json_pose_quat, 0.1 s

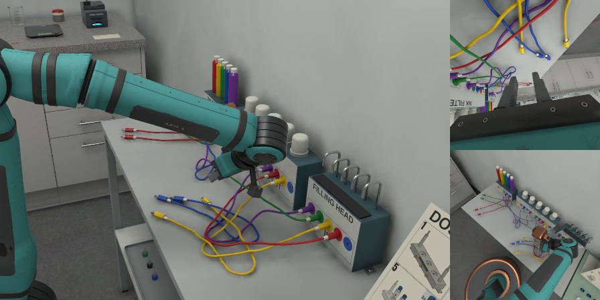R 558 44 118, -24 67 -71, -94 -34 0, 29. Camera 240 -906 710, 29 84 -46, 95 -32 2
{"arm": {"position": [0.558, 0.044, 0.118], "rotation": [0.221, -0.757, 0.531, 0.311], "gripper": 0.029}}

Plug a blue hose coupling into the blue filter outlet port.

{"arm": {"position": [0.540, 0.066, 0.110], "rotation": [0.181, -0.812, 0.443, 0.333]}}
